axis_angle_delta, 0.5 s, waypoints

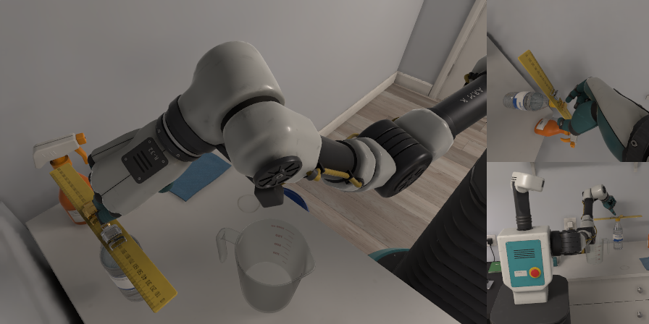R 684 -468 269, 4 -56 -83, 100 0 4, 22, tips 15 21 124, 15 73 126, 6 43 74, -10 40 66, -21 39 59. Camera 752 -180 606, -49 -50 -72, -71 70 0

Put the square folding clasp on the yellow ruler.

position: -9.5 -1.9 0.6; rotation: 0.30 0.91 -0.29 0.3; gripper: 4.7; thumb: 0.0 -1.7 0.0; index: 0.0 1.7 0.0; middle: 0.0 0.0 0.0; ring: 0.0 0.0 -0.1; little: 0.0 0.0 0.0
